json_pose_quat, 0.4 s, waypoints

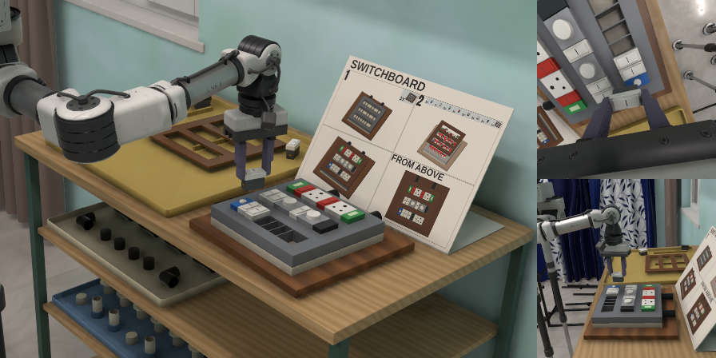R 565 -375 136, 0 1 -100, -95 30 0, 43. Base. Camera -545 -1455 818, 66 62 -41, 70 -71 5
{"arm": {"position": [0.565, -0.375, 0.136], "rotation": [0.004, -0.592, 0.806, 0.003], "gripper": 0.043}, "base": [0.000, 0.000, 0.000]}

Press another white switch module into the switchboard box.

{"arm": {"position": [0.538, -0.435, 0.126], "rotation": [0.002, -0.663, 0.748, 0.001], "gripper": 0.033}}
